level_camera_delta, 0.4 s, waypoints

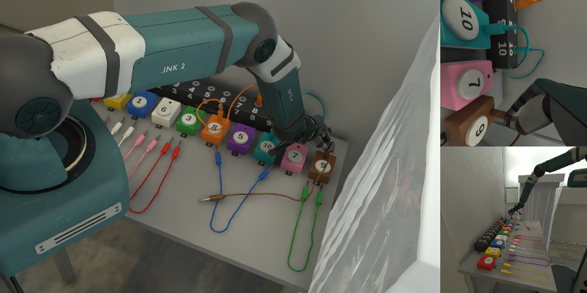R 370 853 782, 70 71 -11, 16 -1 99, 0, tips 14 38 124, 16 55 126, 7 45 64. Base. Camera 1653, 7 75 66, 100 -9 0

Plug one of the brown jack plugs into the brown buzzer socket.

R473471496501500500513t501490500i499511499m499499509 B500500500
